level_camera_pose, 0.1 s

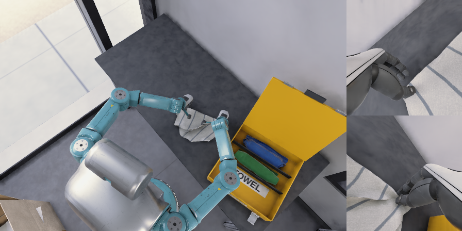R 219 1315 510, 0 100 0, 48 0 88, 0, tips 15 39 125, 21 51 126, 7 53 126. L 28 1308 607, 0 100 0, -51 0 -86, 27, tips 15 -26 124, 21 -68 126, 4 -68 126. Base. Camera 1339, -4 92 39, 100 4 0
R555829378500600500548500588000t500500500i500500500m500500500 L507827402500600500449500414027t500500500i500500500m500500500 B500500500

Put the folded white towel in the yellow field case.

Rt505534484i497477489m498488494 L507828402500600501449500414028t500501500
